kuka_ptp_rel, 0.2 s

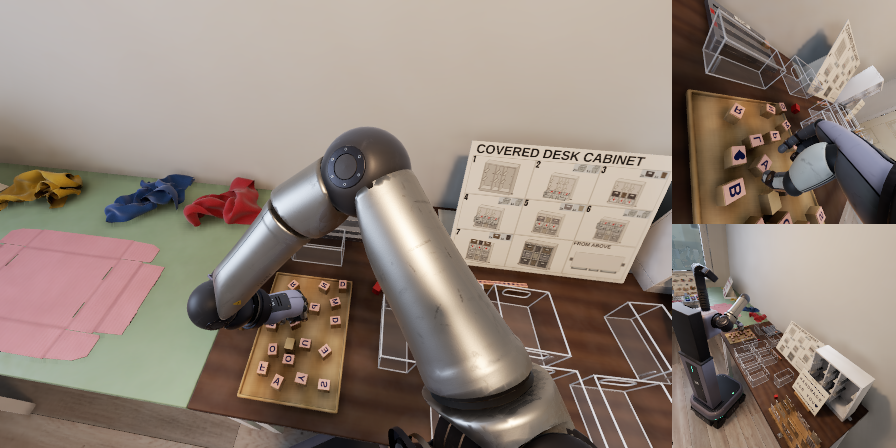R joints 118 -1 48 109 108 83 -4, 375 -23 55, 0 -3 -100, 9 -100 3, 18, tips 12 18 104, 13 61 105, 5 36 62, -9 33 55. Torso joints 702. Base. Head -20 49. Camera 124 -27 612, 62 -22 -76, -34 -94 0

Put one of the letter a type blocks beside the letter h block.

PTP_REL {A1 -1.07, A2 -0.47, A3 -0.77, A4 -0.24, A5 -0.76, A6 -0.77, A7 0.62}
GRIP(17.4)
